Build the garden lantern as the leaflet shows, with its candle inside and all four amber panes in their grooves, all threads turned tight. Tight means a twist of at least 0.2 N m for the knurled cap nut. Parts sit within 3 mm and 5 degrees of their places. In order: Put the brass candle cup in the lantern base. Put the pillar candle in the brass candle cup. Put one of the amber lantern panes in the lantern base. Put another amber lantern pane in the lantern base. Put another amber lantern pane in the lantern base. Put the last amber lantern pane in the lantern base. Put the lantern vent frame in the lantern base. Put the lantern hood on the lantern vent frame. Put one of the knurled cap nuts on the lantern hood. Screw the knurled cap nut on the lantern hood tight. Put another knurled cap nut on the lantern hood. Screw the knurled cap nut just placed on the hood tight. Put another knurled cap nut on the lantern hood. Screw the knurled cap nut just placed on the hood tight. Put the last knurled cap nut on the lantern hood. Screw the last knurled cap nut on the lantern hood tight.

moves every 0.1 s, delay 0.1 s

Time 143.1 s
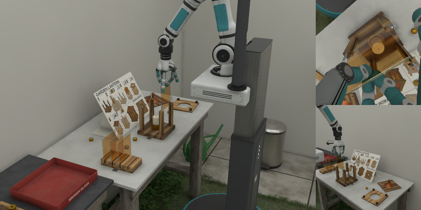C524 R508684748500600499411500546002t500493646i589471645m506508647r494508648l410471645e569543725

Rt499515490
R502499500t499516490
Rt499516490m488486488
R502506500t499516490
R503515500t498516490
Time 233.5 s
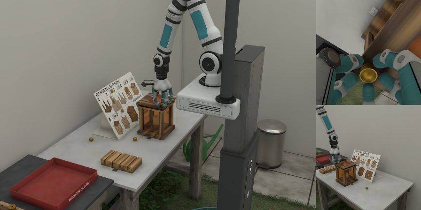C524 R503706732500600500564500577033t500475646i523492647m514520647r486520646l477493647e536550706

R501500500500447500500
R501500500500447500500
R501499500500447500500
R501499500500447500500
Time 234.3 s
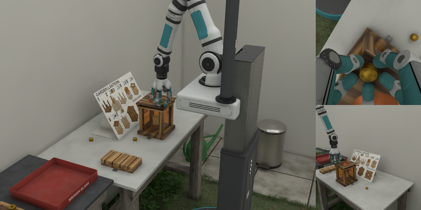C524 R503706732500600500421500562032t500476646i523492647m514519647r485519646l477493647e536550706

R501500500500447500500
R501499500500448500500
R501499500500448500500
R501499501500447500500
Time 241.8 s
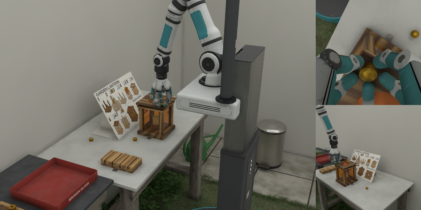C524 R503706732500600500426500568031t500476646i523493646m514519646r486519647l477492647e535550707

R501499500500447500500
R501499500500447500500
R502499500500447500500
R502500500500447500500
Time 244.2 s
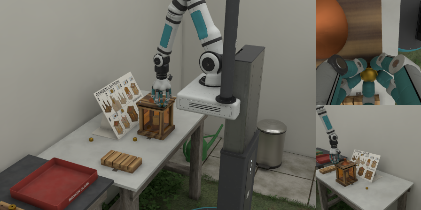C524 R503706732500600500499500400021t500482647i518494648m512515648r489515648l482494648e536550706

R501500500500553500500t500513494i484506492m488487491r509487490l518505491
R501499500500554500500t500512494
R501499500500554501500i485505492
R501499500500553501500i485504492
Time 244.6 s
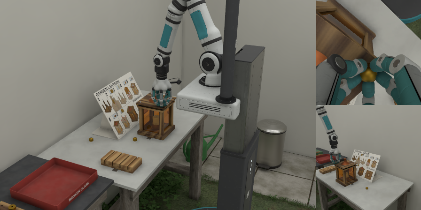C524 R503706732500600500427500431018t500484647i516495646m511513647r490514647l483495647e535550707

R501499500500553500500
R500499501500553500500
R500499501500553500500
R501499501500553501500
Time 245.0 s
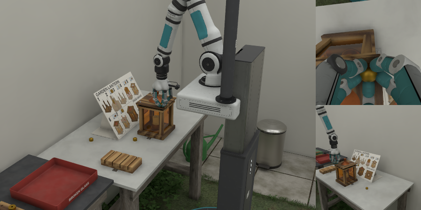C524 R503706732500600500400500504018t500484647i516495647m511513647r490514647l483495647e535550707

R501499501500553501500
R501499501500553501500
R501499501500553500500
R501499501500553500500i485504492m487488491l517504491
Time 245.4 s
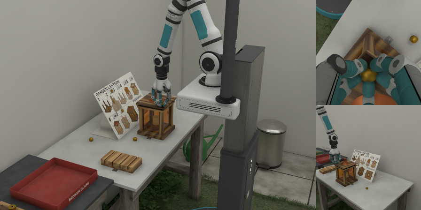C524 R503706732500600500433500574018t500484647i516495647m512513647r490514647l483495647e535550707

R501499501500553501500
R501499501500553501500
R501499501500554500500
R501499501500554500500
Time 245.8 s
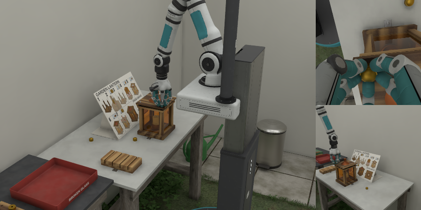C524 R503706732500600500505500600018t500483647i516495647m511513647r490514647l483494647e535550707

R501499501500553500500
R501499501500553501500
R501499501500553500500
R502499501500553500500i485503492r508487491l517504490
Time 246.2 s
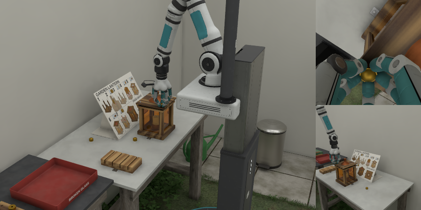C524 R503706732500600500575500566018t500484647i516495646m511514647r490514647l483494647e535550707

R502499501500553500500
R502499500500553500500
R501499500500553500500
R501499500500539500500
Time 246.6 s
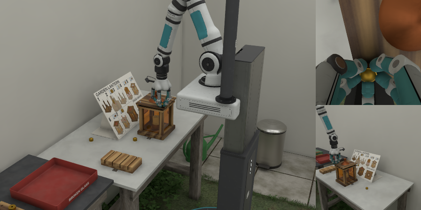C524 R503706732500600500600500492018t500483647i516495646m511514647r489514647l483494647e535550707

R502499500500518500500
Rt500510495i488501494m489491493r507489493l514504492
Rt500508496i490500495m491493494r506491494l512504493
Rr506491495l512504494
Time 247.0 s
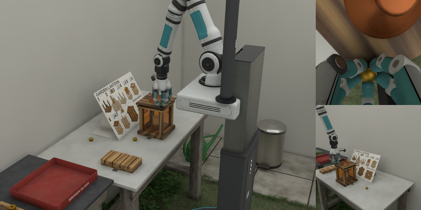C524 R503706732500600500591500458018t500483647i516494647m511514647r489514647l483494647e535550707

R501499500t500504498i495500498m496496497r503496497l506502497
R501499500500499500500t500501500i500501500m500499500r501500500l501500500
R501499500500498500500t500499500i501500500m501500500r500501500l500499500
R501499500500498500500l500499500
R501500500500485500500t500499499i500499499m500501499r499500499l500500499
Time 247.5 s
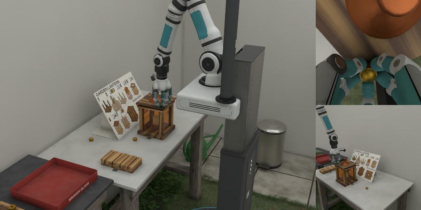C524 R503706732500600500591500459022t500482647i518495647m512515648r488515647l482493648e535550707

R501500500500465500500t500499499i501499499m500501499r499501499l499500499
R501499500500451500500t500495499i505498499m503505499r497504499l495499499
R501499500500447500500t500494500i505498500m503504500r497505500
R502499500500447500500i503499500m502503500r498504500l497499500
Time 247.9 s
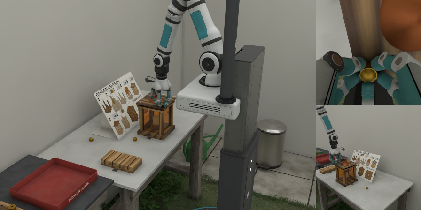C524 R503706732500600500599500513027t500479646i520493646m513517646r487517646l480493646e535550707

R502500501500448500500t500499500r500501500l499500500
R501500501500448500500
R501499500500447500500t500501500r501499500
R501499500500447500500
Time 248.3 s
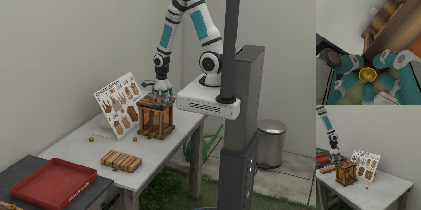C524 R503706732500600500561500579032t500476646i522493646m514519647r486519646l478492647e535550707

R501499500500447500500
R501500500500447500500
R501500500500447500500
R501499500500448500500
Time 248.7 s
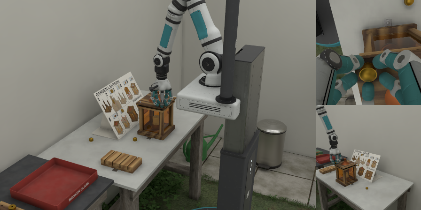C524 R503706732500600501486499599031t500476646i522493646m514519647r486519646l478492647e535550707

R501499500500448500500
R501499500500447500500
R501500500500447500500
R501500500500447500500
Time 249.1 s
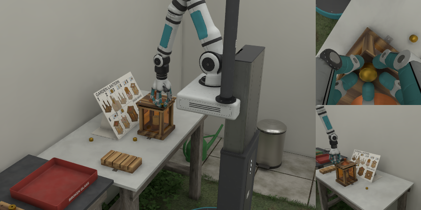C524 R503706732500600500420499560031t500476646i522493646m514519647r486519646l478492647e535550707

R502499500500447500500
R501499501500447500500
R501499501500448500500
R501500500500448499500
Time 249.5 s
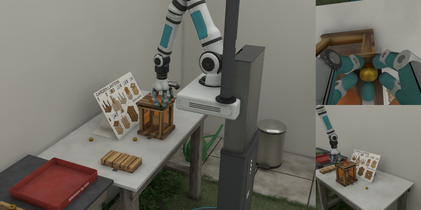C524 R503706732499600500401499485031t500476646i522493646m514519647r486519646l478492647e535550707

R501499500501447500500
R501499500500447500500
R502499500500447500500
R501500500500447500500
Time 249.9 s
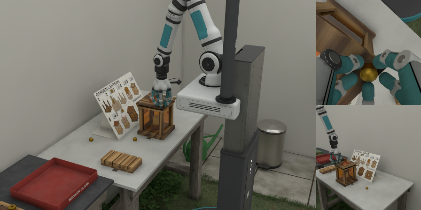C524 R503706732500600500441500419031t500476646i522493646m514519647r486519646l478492647e535550707

R501500500500447500500
R501499500500448500500
R501499500500448500500
R501499500500447500500
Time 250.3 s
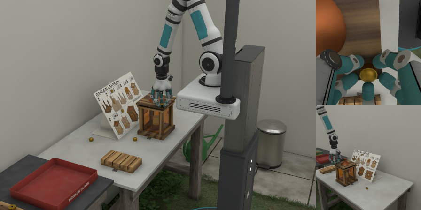C524 R503706732500600500516500401031t500476646i522493646m514519647r486519646l478492647e535550707

R501500500500453500500
R501499500500474501500
R501499500500492501500
hold
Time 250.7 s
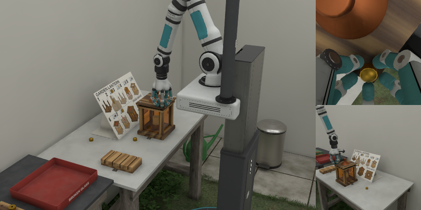C524 R503706732500600500564500423031t500476646i522493646m514519647r486519646l478492647e535550707

hold
R501500500500501500500t500502500i498501500m498498500r501499500l502501500
R501500500500505500500t500506500i495502500m496495500r503496500l505502500
R501499501500523500500t500509500i492503500m494493500r505493500l508503500
R501499501500542500500t500505500i496501500m497496500r503496500l505502500
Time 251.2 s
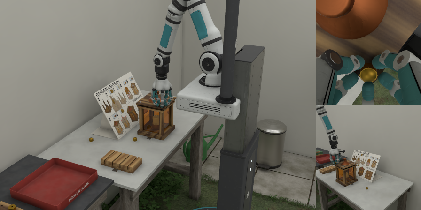C524 R503706732500600500562500421028t500478647i521493646m513518647r487518646l479493647e535550707

R501500500500551500500t500505500i495501500l505502500
R501500500500553500500t500503498i495502497m496495496r503495497l505501497
R501500500500553500500t500507496i490504494m491490493r506491494l511503494
R501500500500553500500t500511493i485506490m488486490r509486491l516504490
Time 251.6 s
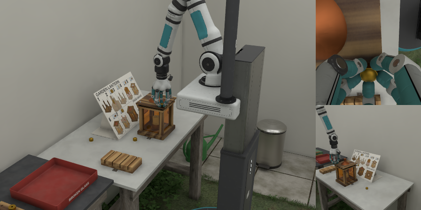C524 R503706732500600500497500400020t500483647i518494647m512515648r489516647l482495648e535550707

R501499500500553500500r509487491
R501499500500554500500r509488492
R501499500500554501500i486506492m489488491l515503492
R501499500500553501500
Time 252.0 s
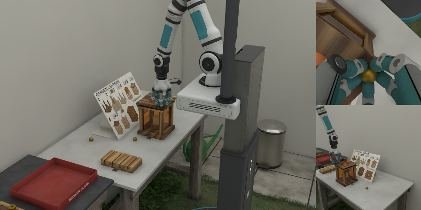C524 R503706732500600500426500433018t500484646i517494646m511514647r489514646l483495646e535550707

R501499500500553500500
R500499500500553500500
R500499501500553500500
R501499501500553501500
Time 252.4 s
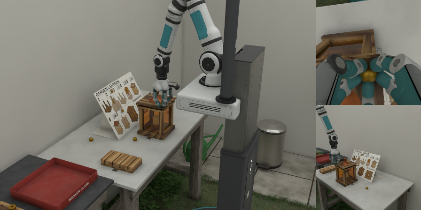C524 R503706732500600501400500506018t500484646i517494646m511514647r489514646l483495647e535550707

R501499501500553501500
R501499501500553500500
R501499501500553500500
R501499501500553501500
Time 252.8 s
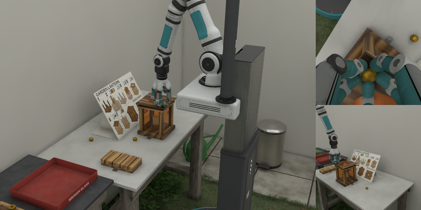C524 R503706732500600500434500575018t500484646i517494646m511514647r489514646l483495646e535550707

R501499501500553501500
R501499501500553500500
R501499501500553500500m488488491r509489492l515502491
R501499501500553501500
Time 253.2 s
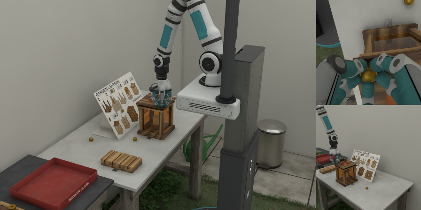C524 R503706732500600500507500600018t500484646i517494646m511514647r489514646l483495647e535550707

R501499501500554501500
R502499501500554500500
R502499501500553500500
R502499501500553500500
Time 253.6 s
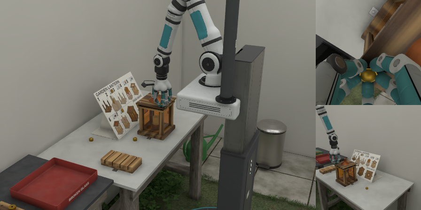C524 R503706732500600500577500564018t500483646i517494646m510514646r489514646l483494646e535550707

R502499501500553500500
R502499501500553500500i487507492r511490492l516504491
R502499500500553500500
R501499500500539500500
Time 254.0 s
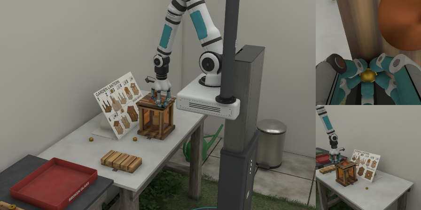C524 R503706732500600500600500490018t500483646i516494646m510514646r489514646l483494646e535550707

R502499500500518500500
hold
hold
R502499500500499500500t500507496i490504495m493492494r508493495l511502494
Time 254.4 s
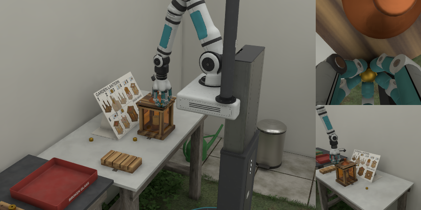C524 R503706732500600500590500456018t500484646i517495646m510514647r489514646l483494646e535550707

R502499500500498500500t500502499i497501499m498497499r502498499l503501499
Rt500499500i501500500m500501500r500501500l499500500
R501499500500495500500r500501500
R501499500500477500500t500499500m500501500r500501500
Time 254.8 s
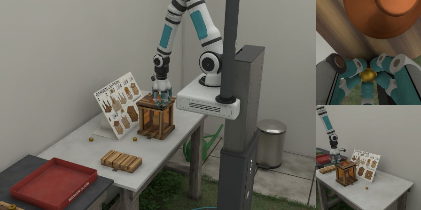C524 R503706732500600500590500457020t500482647i517494647m511515647r488514647l482494647e535550707

R501500500500459500500i501500499m501501499l499500499
R501500500500450500500t500497499i503499499m502502499r499503499l497499499
R501499501500448500500t500495499i505498500m504504499r498504499l495499500
R501499501500448501500m504504500r498504500
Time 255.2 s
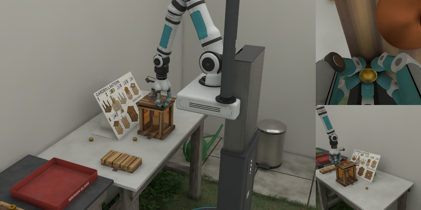C524 R503706732500600500600500507024t500480647i519494646m511517647r487516647l481493646e535550707

R502499500500448501500m502502501
R502499500500448500500t500499501
R501499500500449500500
R501500500500449500500
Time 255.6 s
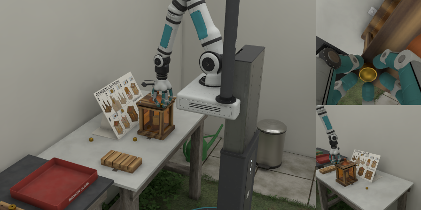C524 R503706732500600500566500576032t500476646i523493646m514520647r486519646l477493646e535550707

R501500500500448500500
R501499500500448500500
R501499500500448500500
R501500500500448500500
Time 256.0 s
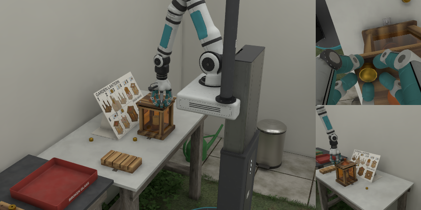C524 R503706732500600500494500600032t500476647i523493646m514519647r486519646l477493646e535550707

R501500500500448500500
R501499501500449500500
R501499501501449500500
R501499500501448500500
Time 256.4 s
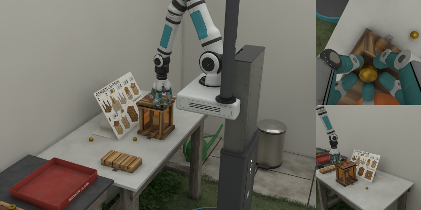C524 R503706732500600500426500567032t500476647i523493646m514519647r486519646l477493646e535550707

R501499499500448499500
R501499500500448499500
R501500500500448500500
R501500500500448500500
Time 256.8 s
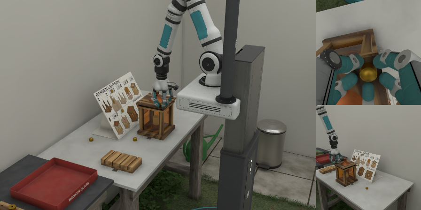C524 R503706732500600500400500496032t500476647i523493646m514519647r486519646l477493646e535550707

R502499500500449500500
R501499500500449500500
R501500500500448500500
R501500500500448500500
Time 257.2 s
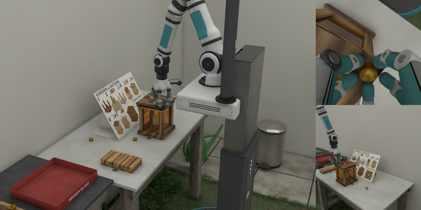C524 R503706732500600500431500427032t500476647i523493646m514519647r486519646l477493646e535550707

R501499501500448500500
R501499501500448500500
R501499500500448500500
R501499500500449500500
